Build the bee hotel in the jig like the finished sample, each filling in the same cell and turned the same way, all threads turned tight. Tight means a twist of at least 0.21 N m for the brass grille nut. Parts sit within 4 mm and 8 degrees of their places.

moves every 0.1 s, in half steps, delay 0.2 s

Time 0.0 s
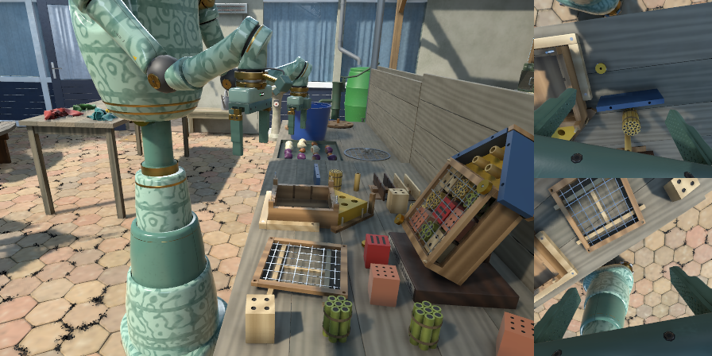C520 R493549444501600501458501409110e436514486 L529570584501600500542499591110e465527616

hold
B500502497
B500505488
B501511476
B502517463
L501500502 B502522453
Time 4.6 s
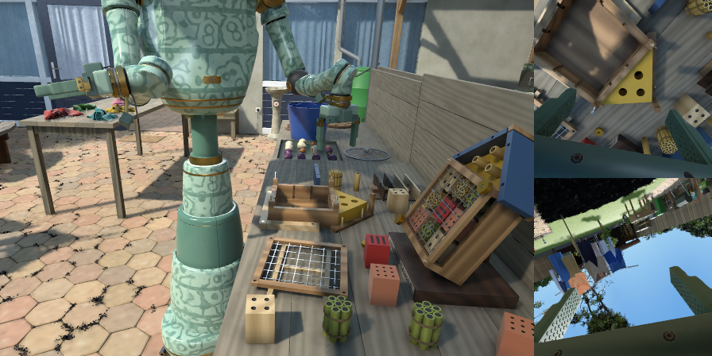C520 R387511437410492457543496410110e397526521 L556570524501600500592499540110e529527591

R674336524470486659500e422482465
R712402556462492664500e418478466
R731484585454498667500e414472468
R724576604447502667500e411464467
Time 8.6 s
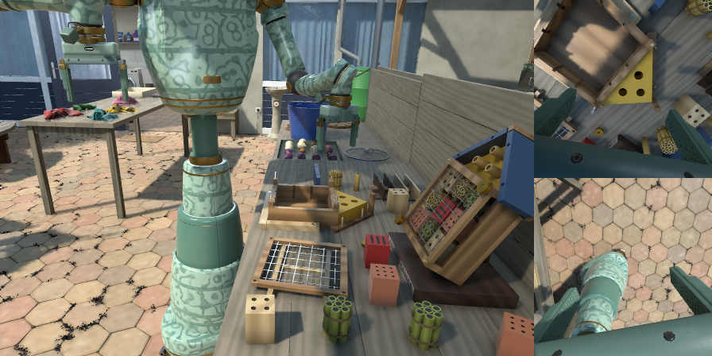C520 R400528469500600500402500480110e333466497 L556570524501600500592499540110e529527591

L500498500
L503494493499504498500
L511484483496512498500e525490498
L517474475493520497500e545480499
L525466469492528496500e558470497
L530460469493534493500e570458497
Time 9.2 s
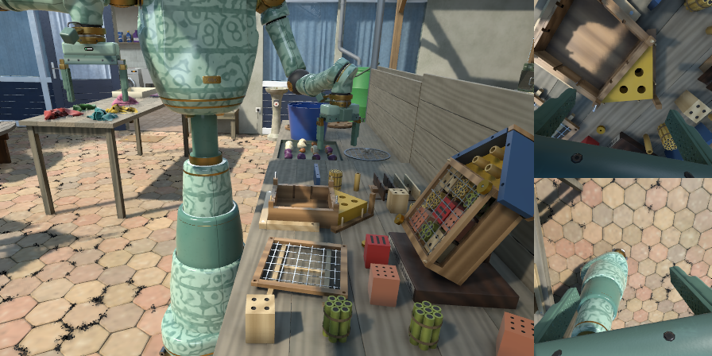C520 R400528469500600500402500480110e333466497 L557568522502600498594499534110e534525591

L535454472494538492500e581446499
L541452482497540492500e586434503
L550454496500540493500e590422510
L559456514504538495500e589408518
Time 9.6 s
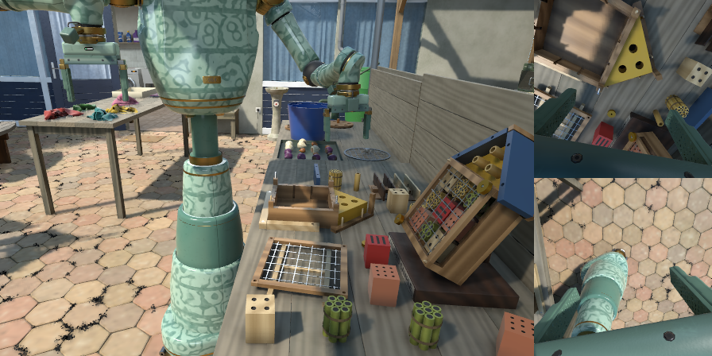C520 R400528469500600500402500480110e333466497 L564559515506600493599494509110e550513590

L569456536508532497500e584398529
L578456556511526498500e574392540
L581458576512518499500e562388550
L584458591511510502500e547390560
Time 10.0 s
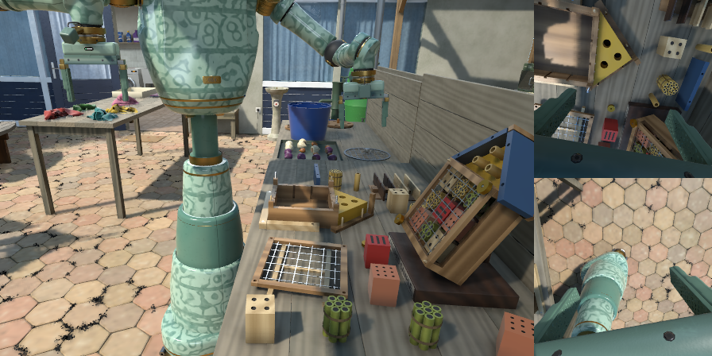C520 R400528469500600500402500480110e333466497 L577549520509600495598491483110e568492596

L582458602508502504500e533394564
L576460608506494506500e517408570
L568462611504490507500e505416573
L558466606502486506500e497428569
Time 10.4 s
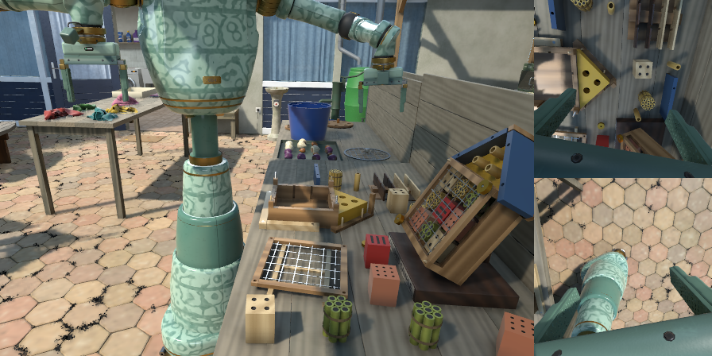C520 R400528469500600500402500480110e333466497 L595541540507600502597494477110e575470610

L544470596497484507500
R500498500 L532476582497486507500
L523482564498488504500
L514488543497492502500
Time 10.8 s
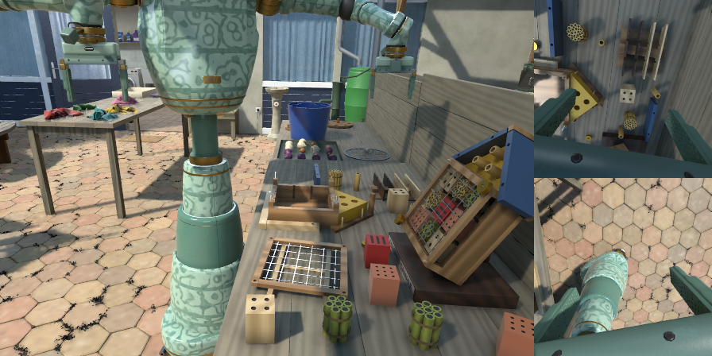C520 R400528469500600500402500480110e334466497 L606534562502600501599498487110e574457624

L507494524498496501500
Le500502507
hold
L500498500
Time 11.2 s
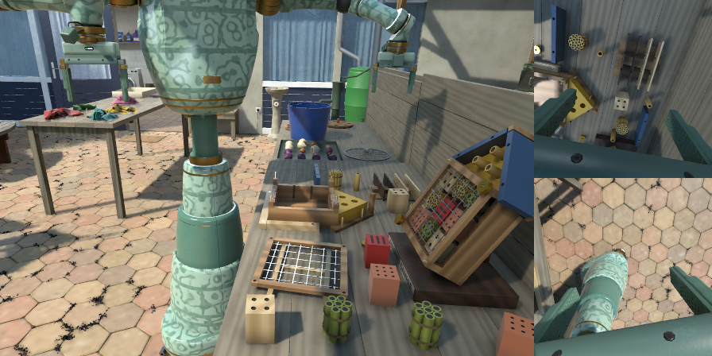C520 R400528469500600500402500480110e334466497 L608532570500600500600500492110e572453628

hold
hold
hold
R500502500 L500502500
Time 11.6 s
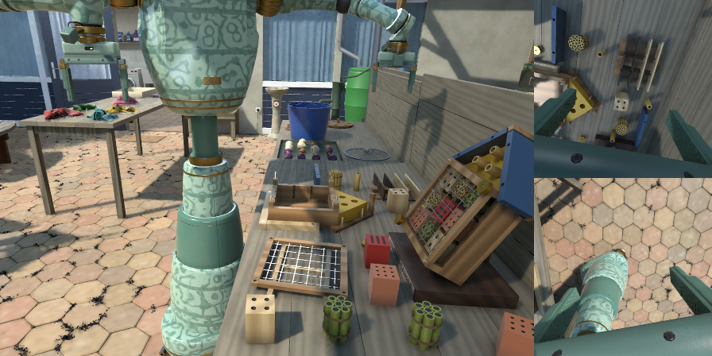C520 R400528469500600500402500480110e333466497 L608532570500600500600500492110e572454628

R500510500e500512500 L500510500e501510497
R498520501e500524500 L500520500e501518497
R498530501e500534500 L498530501e501528497
R500536500e500540500 L498536501e500534500
R500544500e502546499 L500544500500498500500e501540497
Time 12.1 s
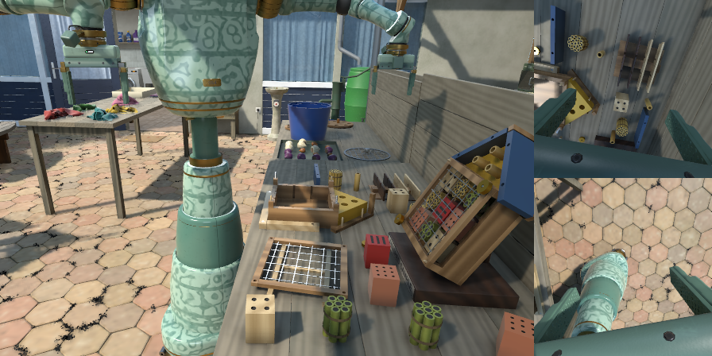C520 R400532469500600500402500480110e333471497 L609535570500600500600500492110e572457628

R500552500e502550499 L500552500e501544494
R500556500e502550499 L500556500e502544496
R500544500e500544500 L500544500e501538497
R500534500e499538498 L498536501e500534500
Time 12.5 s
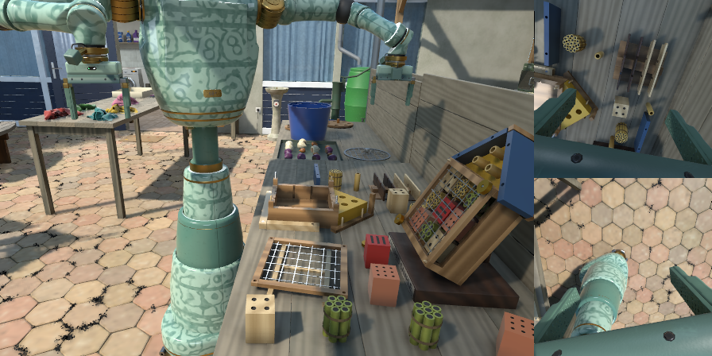C520 R400544469500600500402500480110e334481497 L609547570500600500600500492110e573466627

R498540501e499542498 L498540501e501538497
R498546501e499546498 L500544500e501540497
R500544500e501546497 L500544500e501540497
R500544500e501546497 L500544500e501540497
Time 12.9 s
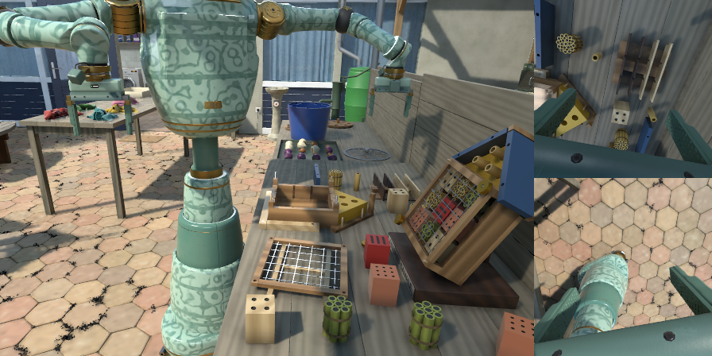C520 R400551469500600500402500480110e333490497 L608555570500600500600500492110e573474627

R500544500e501548497 L500544500e501540497
R500548500e501548497 L500548500e501542497
R498548501e501548497 L499548503e501540497
R498544501e499546498 L499544503e501538497
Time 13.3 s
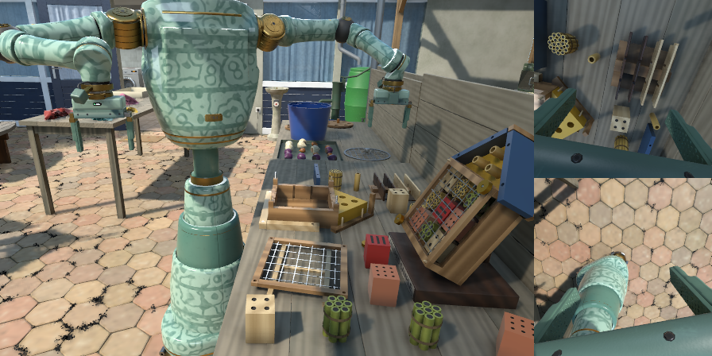C520 R400561469500600500402500480110e333500496 L609565570500600500600500492110e573483626

R498544501e501546497 L500544500e501538494
R500544500e501546497 L499544498e501538494
R500544500e501546497 L498544501e501534494
R500542500e501544497 L499542503e501532494
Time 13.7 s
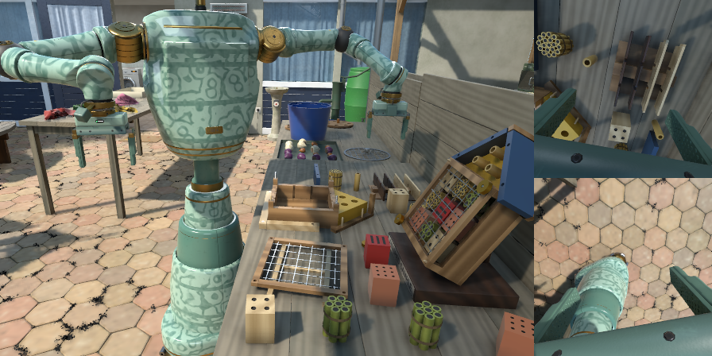C520 R400571469500600500402500480110e333511496 L609575570500600500600500492110e573491625

R499540503e499542496 L500540500e501532494
R500540500e499542496 L500540500e501532494
R500542500e499544496 L500542500e500532493
R500538500e499544496 L500536500e500528493
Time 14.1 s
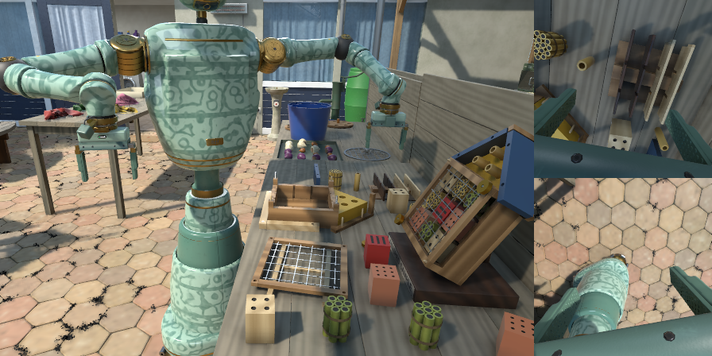C520 R400580469500600500402500480110e333520495 L608584570501600500600499492110e573498624

R498528501e498538497 L498528501e499520496
R498518501e499526498 L499518503e501512497
L501508502498500501500e501504497
Le501498497
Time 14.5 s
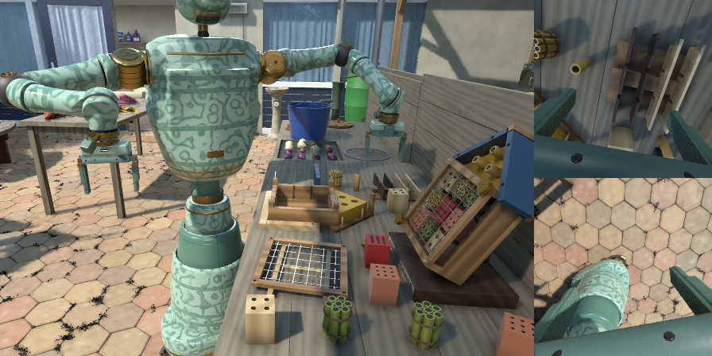C520 R400588469500600500402500480110e332528495 L608591570501600500600499492110e573503623

hold
L498500501
hold
L500500500500500500460
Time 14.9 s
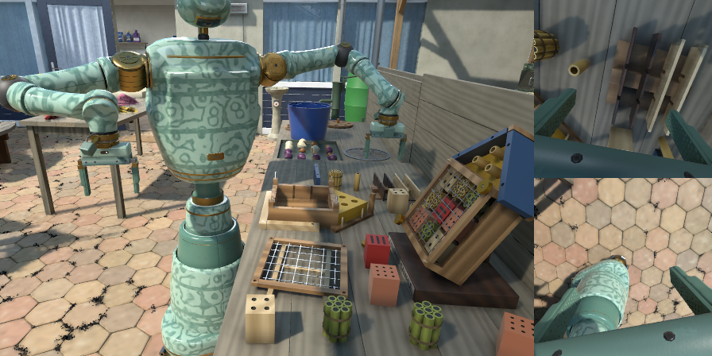C520 R400588469500600500402500480110e332528495 L609592570500600500600500492110e573502623

L500500500500500500460
L500500500500500500460
L500500500500500500460
L498500501500500500460
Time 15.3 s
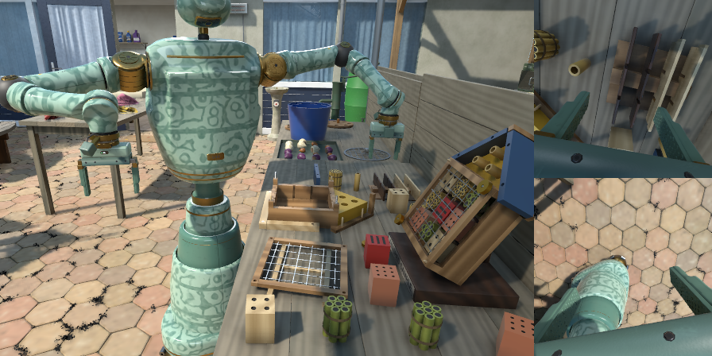C520 R400588469500600500402500480110e332528495 L609592570500600500600500492070e573502623

L498500501500500500460
L500500500500500500460
L500500500500500500489
hold
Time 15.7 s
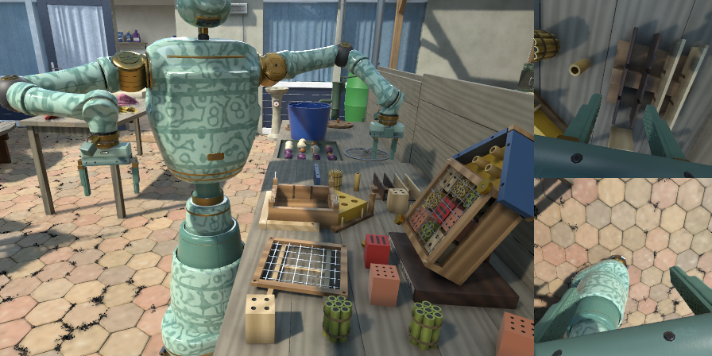C520 R400588469500600500402500480110e332528495 L608592570500600500600500492028e573502623

L499514503
L499534503
L499558503
L498574504500498500500
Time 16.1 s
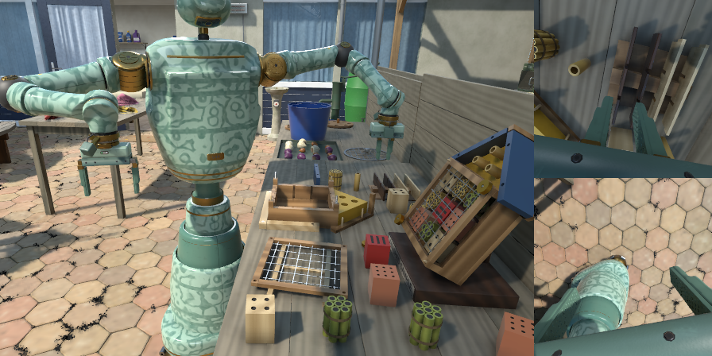C520 R400588469500600500402500480110e332528495 L608594571500600500600500492026e574504623

L498578504
L498574501
L500560500
L498546501
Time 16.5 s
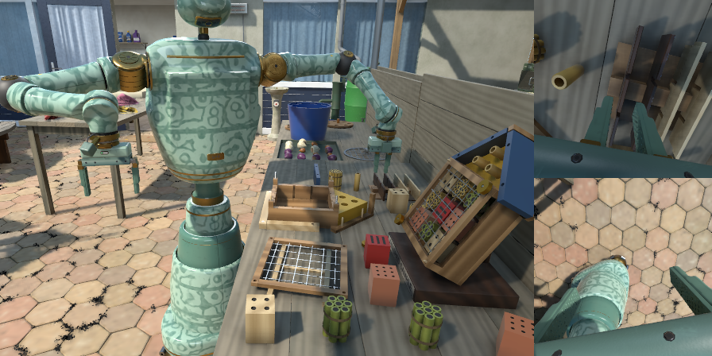C520 R400588469500600500402500480110e332528495 L608609571500600500600500493026e576514620

L498526501
hold
hold
hold
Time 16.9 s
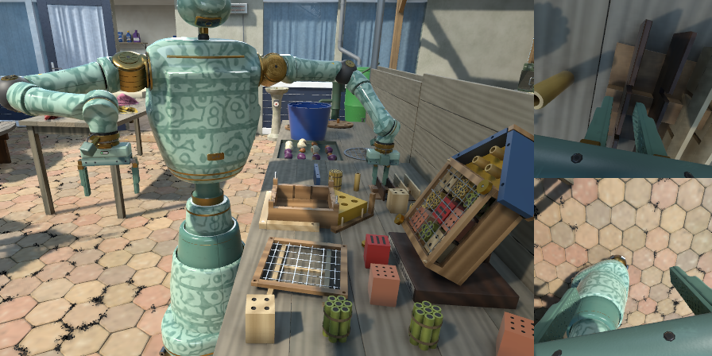C520 R400588469500600500402500480110e332528495 L608618571500600500600500493026e576519619

hold
L500500500500500500474
L500496500
L500482500
L500462500
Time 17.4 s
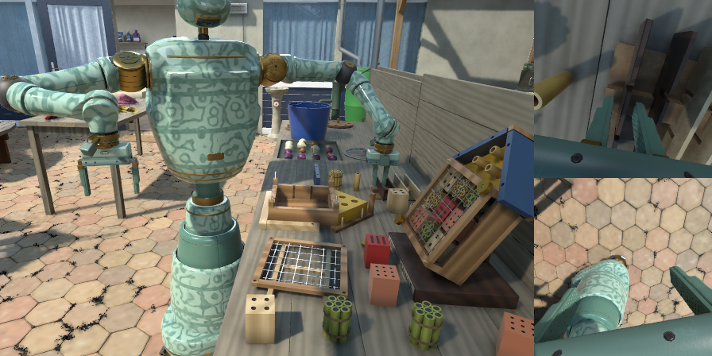C520 R400588469500600500402500480110e332528495 L608618571500600500600500493005e576519619

L500440500
L500420500
L495406496
L483404489
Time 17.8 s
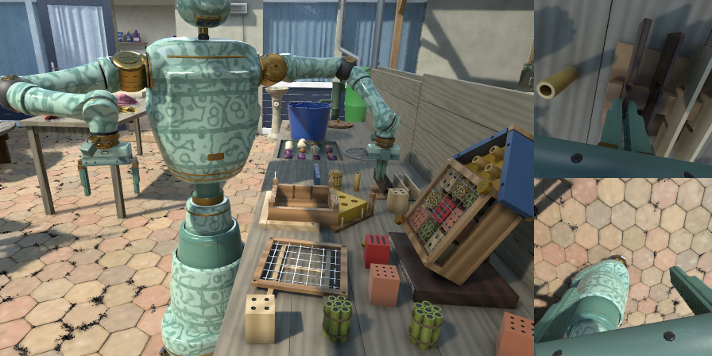C520 R400588469500600500402500480110e332528495 L608606571500600500600500493005e575510621

L457428471
L430456453
L417482442
L413494440
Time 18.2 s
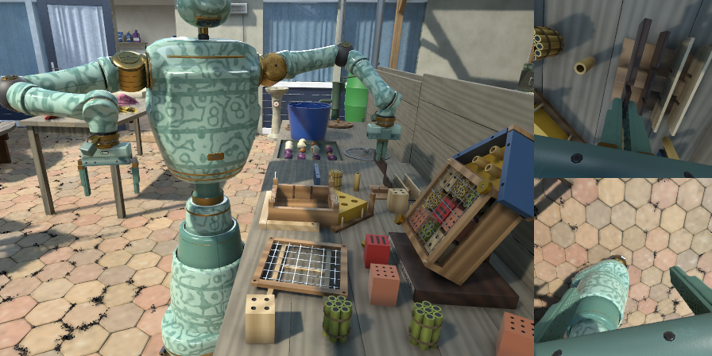C520 R400588469500600500402500480110e332528495 L602591566501600500600499493005e573501623

L412500439
L410500440
L412500439
L412500439
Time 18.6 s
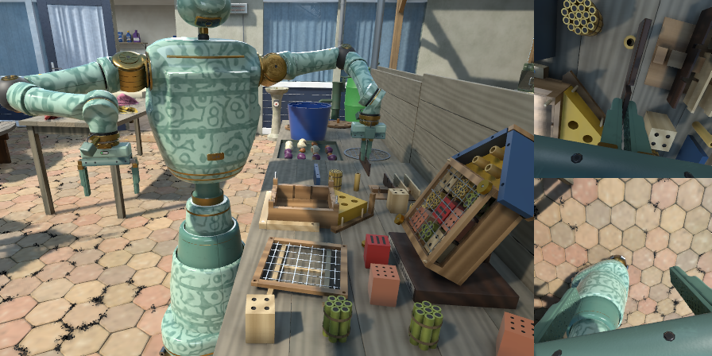C520 R400588469500600500402500480110e332528495 L583590553500600500600500493005e576510619

L412500439e504618447
L412498439500502500500e498608432
L412498439
L412500439
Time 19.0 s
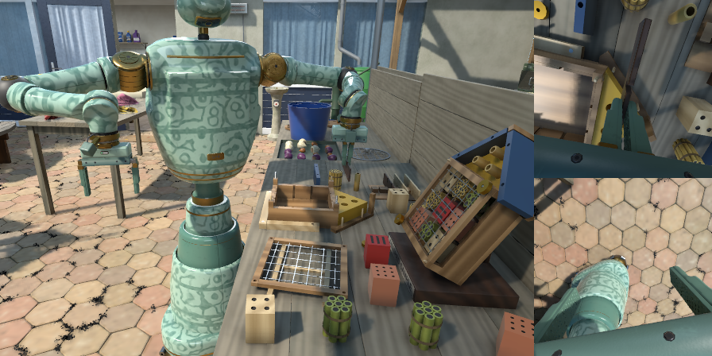C520 R400588469500600500402500480110e332528495 L564590540500600500600500493005e577533609

L417506442
L424518447
L445536464
L468550480
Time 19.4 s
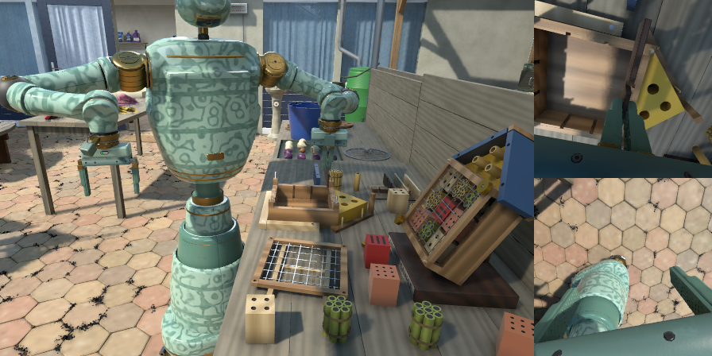C520 R400588469500600500402500480110e332528495 L546591527500600500600500492005e574547590

L486550493e479540497
L496542501
L499524503
hold
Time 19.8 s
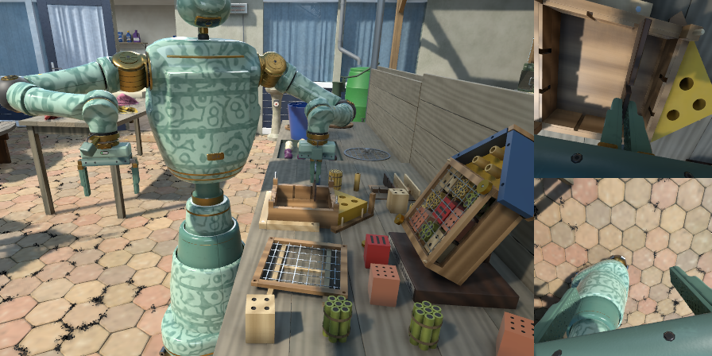C520 R400588469500600500402500480110e332528495 L540601523500600501600500492005e570555588

hold
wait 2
L498500501
L498502504499500498500
L496506505501500497500
